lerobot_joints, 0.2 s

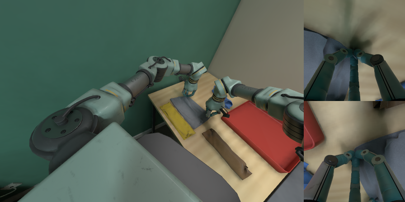R joints 92 -3 -125 56 -97 80 104, 593 -14 28, 5 -13 -99, -34 93 -14, 1, tips 0 -7 148, 8 5 148, -6 7 148. L joints 83 16 -104 49 -115 83 36, 667 184 19, 11 5 -99, 90 42 12, 1, tips 0 7 148, 8 -5 148, -7 -5 148. Torso joints 361. Base. Camera 87 50 590, 49 41 -77, 64 -77 0
{"right_j1.pos": 92.2, "right_j2.pos": -3.3, "right_j3.pos": -124.7, "right_j4.pos": 56.5, "right_j5.pos": -97.0, "right_j6.pos": 79.6, "right_j7.pos": 103.6, "right_grip.pos": 1, "right_thumb_x.pos": 0.0, "right_thumb_y.pos": -6.8, "right_thumb_z.pos": 147.6, "right_index_x.pos": 8.1, "right_index_y.pos": 5.4, "right_index_z.pos": 147.8, "right_middle_x.pos": -6.4, "right_middle_y.pos": 7.1, "right_middle_z.pos": 147.9, "left_j1.pos": 82.9, "left_j2.pos": 16.3, "left_j3.pos": -103.7, "left_j4.pos": 49.2, "left_j5.pos": -115.2, "left_j6.pos": 82.9, "left_j7.pos": 36.4, "left_grip.pos": 1, "left_thumb_x.pos": 0.0, "left_thumb_y.pos": 7.0, "left_thumb_z.pos": 148.5, "left_index_x.pos": 8.2, "left_index_y.pos": -5.4, "left_index_z.pos": 148.0, "left_middle_x.pos": -7.4, "left_middle_y.pos": -5.0, "left_middle_z.pos": 148.5, "t1.pos": 360.7, "forward.pos": 0.0, "left.pos": 0.0, "turn_left.pos": 0.0}

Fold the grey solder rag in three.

{"right_j1.pos": 92.2, "right_j2.pos": -3.2, "right_j3.pos": -124.7, "right_j4.pos": 56.6, "right_j5.pos": -97.0, "right_j6.pos": 79.6, "right_j7.pos": 103.8, "right_grip.pos": 0, "right_thumb_x.pos": 0.0, "right_thumb_y.pos": 6.1, "right_thumb_z.pos": 140.3, "right_index_x.pos": -6.8, "right_index_y.pos": -4.1, "right_index_z.pos": 138.1, "right_middle_x.pos": 8.3, "right_middle_y.pos": -4.3, "right_middle_z.pos": 138.2, "left_j1.pos": 83.7, "left_j2.pos": 16.8, "left_j3.pos": -103.8, "left_j4.pos": 50.2, "left_j5.pos": -115.2, "left_j6.pos": 83.5, "left_j7.pos": 36.6, "left_grip.pos": 1, "left_thumb_x.pos": 0.0, "left_thumb_y.pos": -7.8, "left_thumb_z.pos": 140.8, "left_index_x.pos": -7.8, "left_index_y.pos": 4.3, "left_index_z.pos": 138.3, "left_middle_x.pos": 8.6, "left_middle_y.pos": 4.9, "left_middle_z.pos": 138.0, "t1.pos": 360.7, "forward.pos": 0.0, "left.pos": 0.0, "turn_left.pos": 0.0}
